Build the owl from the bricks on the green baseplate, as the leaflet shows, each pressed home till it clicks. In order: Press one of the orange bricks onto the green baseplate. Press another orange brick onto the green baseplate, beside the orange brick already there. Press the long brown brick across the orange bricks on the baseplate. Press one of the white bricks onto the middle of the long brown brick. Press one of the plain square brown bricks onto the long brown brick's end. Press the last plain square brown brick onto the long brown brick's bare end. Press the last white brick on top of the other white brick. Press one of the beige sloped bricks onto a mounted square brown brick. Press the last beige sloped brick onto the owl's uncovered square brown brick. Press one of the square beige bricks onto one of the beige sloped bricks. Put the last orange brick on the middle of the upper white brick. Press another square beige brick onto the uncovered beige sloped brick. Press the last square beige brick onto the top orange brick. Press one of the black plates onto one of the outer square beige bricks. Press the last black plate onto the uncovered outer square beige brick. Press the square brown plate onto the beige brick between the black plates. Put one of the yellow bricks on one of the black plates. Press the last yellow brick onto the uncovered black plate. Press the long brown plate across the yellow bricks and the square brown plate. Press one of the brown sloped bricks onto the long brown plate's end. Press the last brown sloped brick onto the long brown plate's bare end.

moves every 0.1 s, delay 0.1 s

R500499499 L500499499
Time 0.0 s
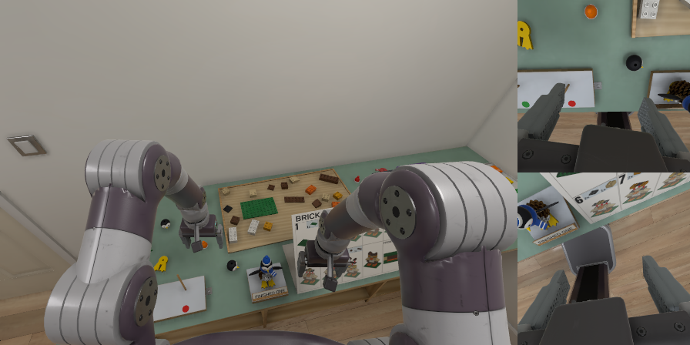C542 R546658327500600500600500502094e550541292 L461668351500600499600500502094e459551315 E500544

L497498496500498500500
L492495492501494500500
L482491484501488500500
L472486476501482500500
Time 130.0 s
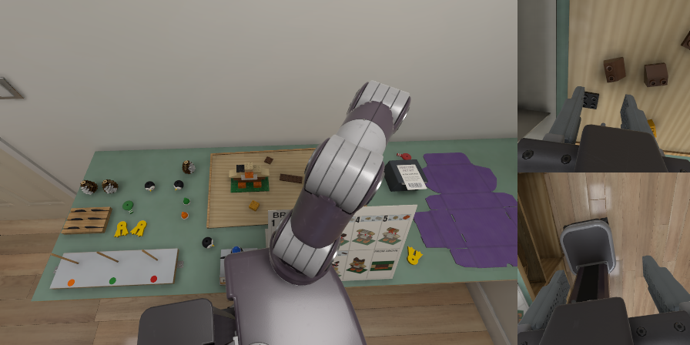C555 R603655214500600500518500402094e568538204 L571695356499600500496500600048e558570339 E581557

L526518490
L514513495
L505507497
L501502499
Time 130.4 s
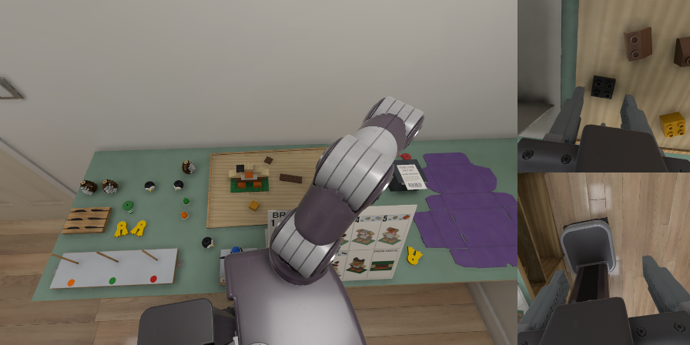C555 R603655214500600500518500402094e568538204 L581702353499600500497500600048e567578337 E581557

hold
hold
hold
hold
L499499499
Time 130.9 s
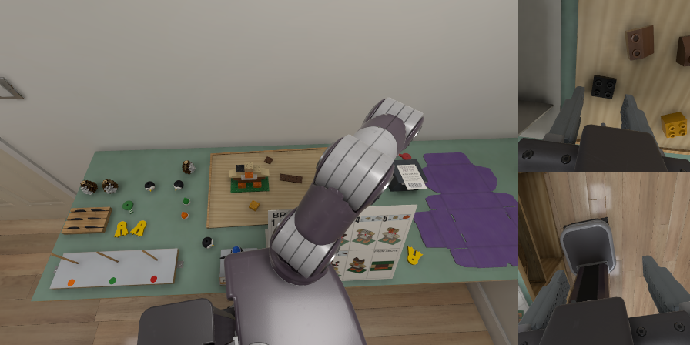C555 R603655214500600500518500402094e568538204 L581702353499600500497500600048e567578337 E581557

L498499499
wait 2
L499499499
hold
L499504499
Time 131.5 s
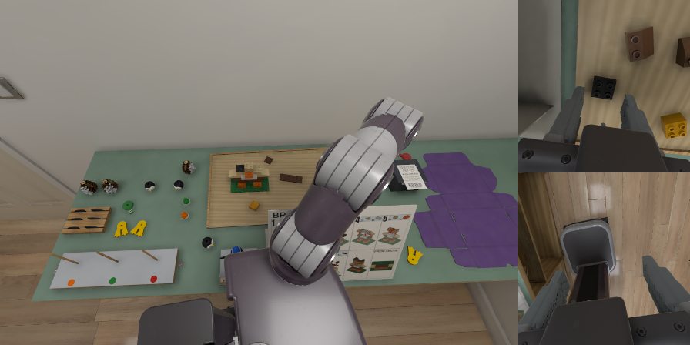C555 R603655214500600500518500402094e568538204 L580702353500600500497500600048e567578338 E581557

L499513499
L499517499500499499500
L499515499
L499510499501500500496
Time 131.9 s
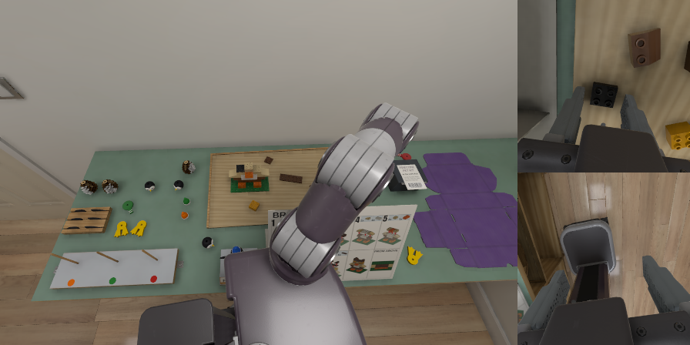C555 R603655214500600500518500402094e568538204 L580709353500600499496501600048e568584339 E581557

L500505499
hold
L499500499
hold
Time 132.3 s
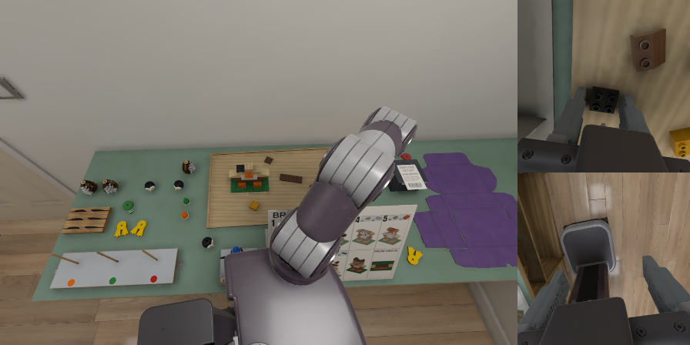C555 R603655214500600500518500402094e568538204 L581710353500600500496500600044e569585339 E581557

L499500499500500500477
hold
hold
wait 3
L499493500
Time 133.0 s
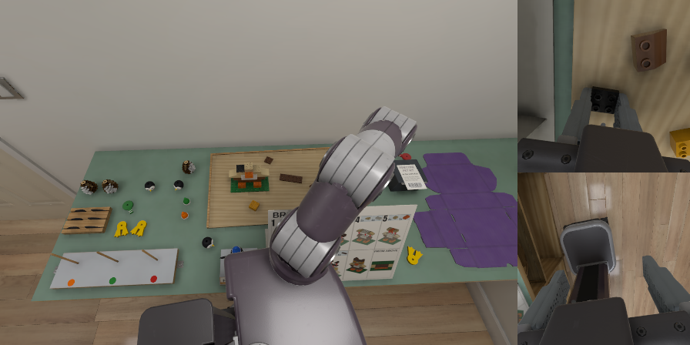C555 R603655214500600500518500402094e568538204 L580710353500600500496500600031e569585339 E581557

L497486501
L489475504
L479467507
L469466512
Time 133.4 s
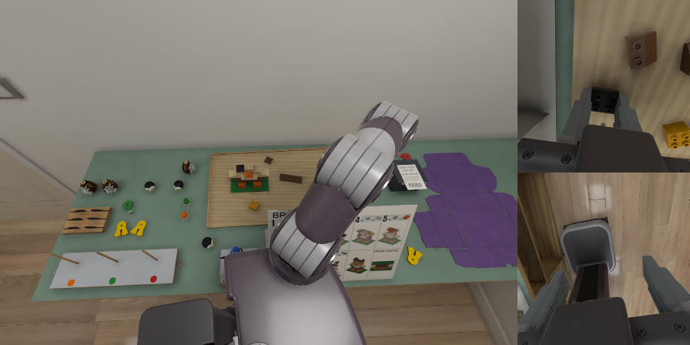C555 R603655214500600500518500402094e568538204 L578705353500600500497499600031e566580339 E581557

L460470516
L455474518500499501500
L453477518
L452480519
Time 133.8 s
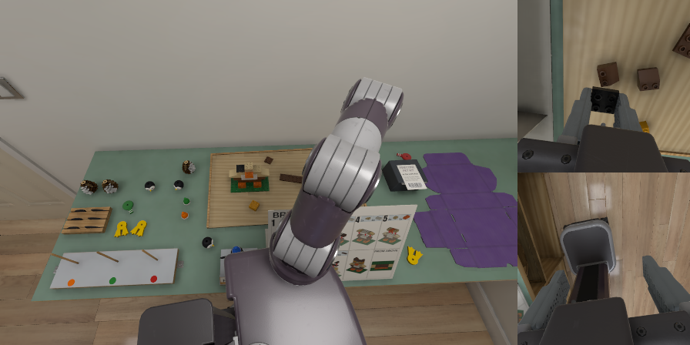C555 R603655214500600500518500402094e569538204 L561691360501600500496500600031e549566341 E581557

L452482519
Re501500500 L451484520500499501500e465491501
L450485520
L450487520
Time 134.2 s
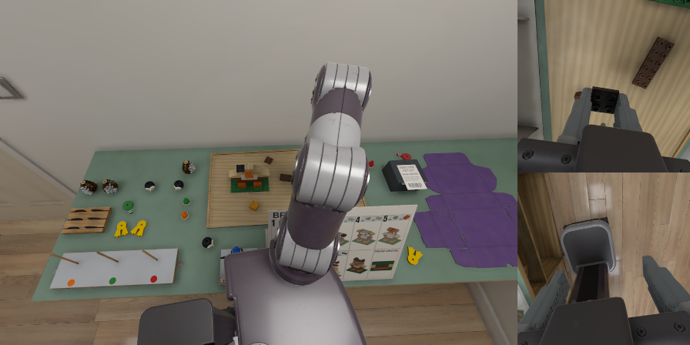C555 R603655214500600500518500402094e569538204 L544684368501600500495500600031e537562342 E581557

L450489520
L449491520
L450493520
L452497519
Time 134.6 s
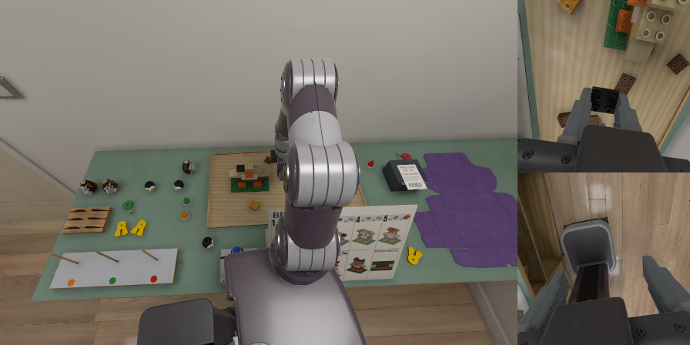C555 R603655214500600500518500402094e569538204 L523680376501600500495500600031e524561343 E581557

L458501517500499501500
L471505511
L484508506
L493505502
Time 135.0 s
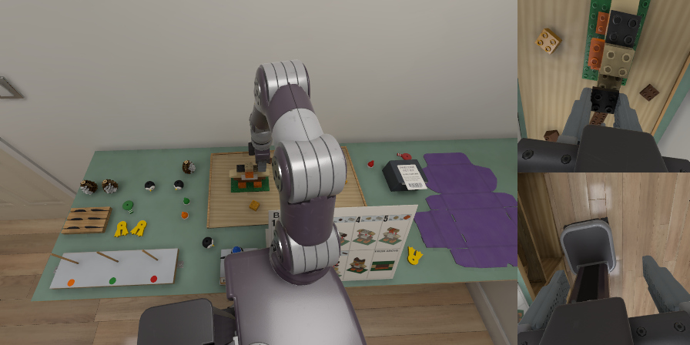C555 R603655213500600500518500402094e569538204 L506681383501600499494501600031e513565347 E581557

hold
hold
hold
hold
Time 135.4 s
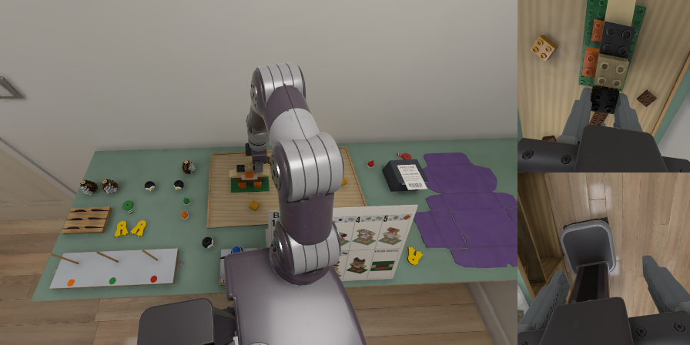C555 R603655213500600500518500402094e569538204 L504682384500600500494500600031e513566347 E581557

hold
L501499500
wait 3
L498503498
L496506497
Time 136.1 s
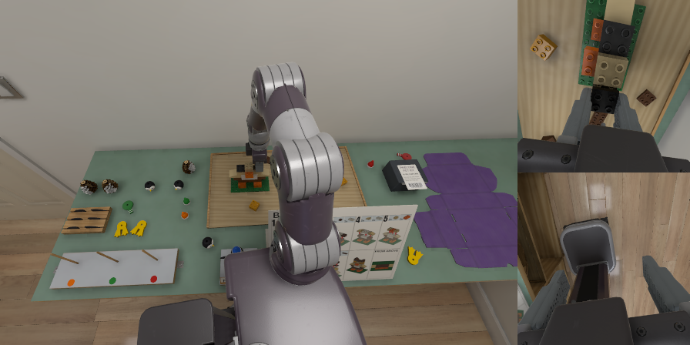C555 R603655213500600500518500402094e569538204 L505682384500600500494500600031e513566347 E581557

L495505498
L497502499
L499500501
L500501502
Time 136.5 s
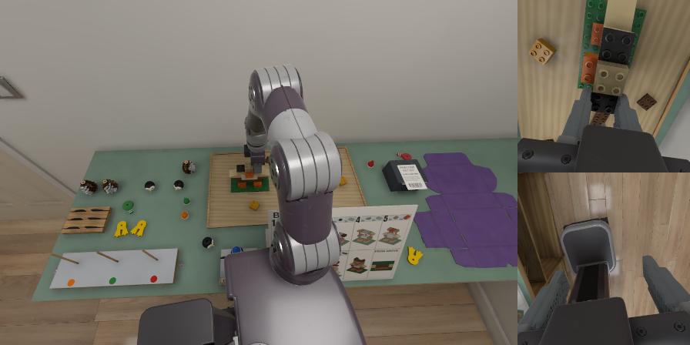C555 R603655214500600500518500402094e569538204 L503684384500600500494500600031e512567348 E581557

L500503501
L500504500
L500507499
L500509499
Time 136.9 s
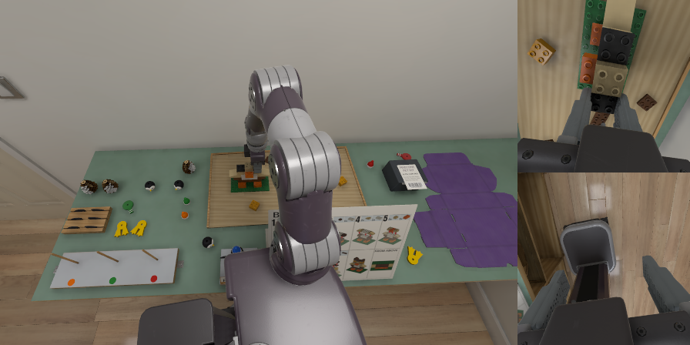C555 R603655214500600500518500402094e569538205 L503684385500600500494500600031e512568349 E581557

L500508499
hold
hold
L500504499
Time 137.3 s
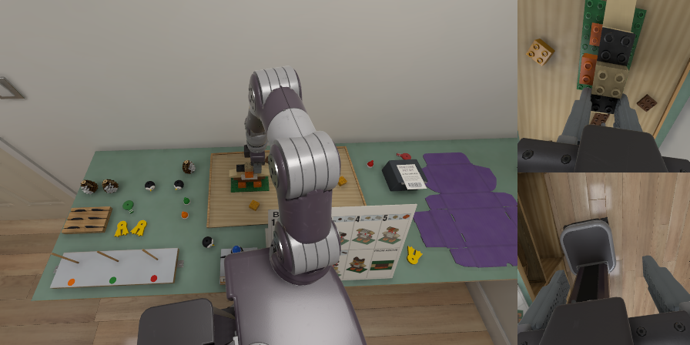C555 R603655214500600500518500402094e569538205 L503685385500600500494500600031e511568349 E581557

L501501499
L501500499
L500500499500500500513
hold
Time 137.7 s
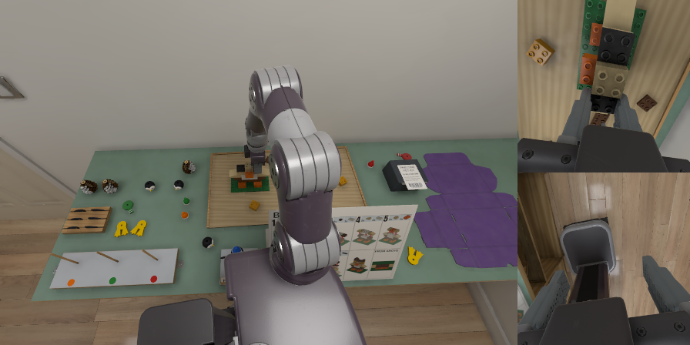C555 R603655214500600500518500402094e569538204 L503685384500600500494500600044e512568348 E581557

hold
hold
L501497499
L500492499
L500486499500501500500
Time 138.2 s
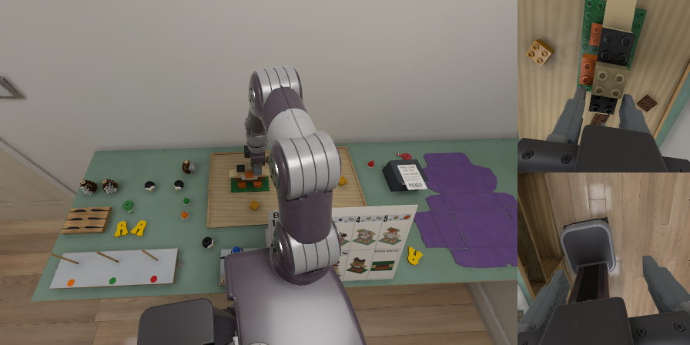C555 R603655213500600500518500402094e569538204 L503684384500600500494500600044e512567348 E581557

L501481501500502500500
L503479505500505500504
L509484517500508500500
L515491530500511500500
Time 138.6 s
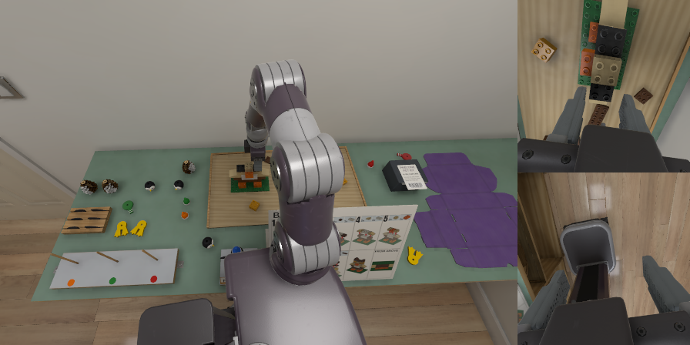C555 R603655213500600500518500402094e569538204 L504678385500600500498500600048e513563346 E581557

L519504540500515500500
L520515544500517500500
L518528538500518500500
L515538530501518500500
